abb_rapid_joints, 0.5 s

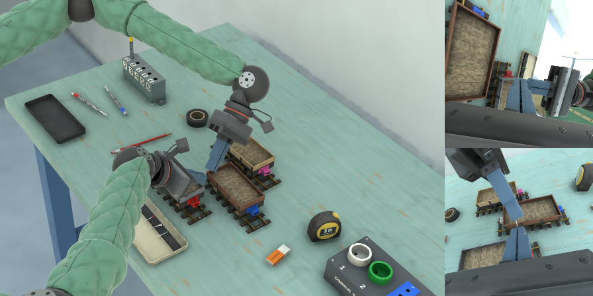R joints 102 10 -105 104 -139 48 80, 763 304 100, 61 55 -57, 67 -75 0, 1. L joints 106 55 -112 87 147 -83 -19, 790 324 123, -34 -65 -68, -53 -47 71, 1. Torso joints 524. Camera 864 -788 1144, -4 75 -66, 99 9 5
T_ROB_R: MoveAbsJ [101.9,9.7,-105.4,103.6,-138.9,48.0,79.7], vmax, fine, tool0;
T_ROB_R: g_MoveTo 0.8;
T_ROB_L: MoveAbsJ [106.4,55.0,-111.8,86.8,146.6,-83.0,-19.0], vmax, fine, tool0;
T_ROB_L: g_MoveTo 1.2;
Set_torso [524.4];

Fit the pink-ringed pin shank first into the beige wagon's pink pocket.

T_ROB_R: MoveAbsJ [102.2,9.6,-105.5,103.9,-138.3,48.4,79.4], vmax, fine, tool0;
T_ROB_R: g_MoveTo 13.7;
T_ROB_L: MoveAbsJ [106.4,54.8,-111.8,86.6,146.0,-83.0,-19.1], vmax, fine, tool0;
T_ROB_L: g_MoveTo 0.1;
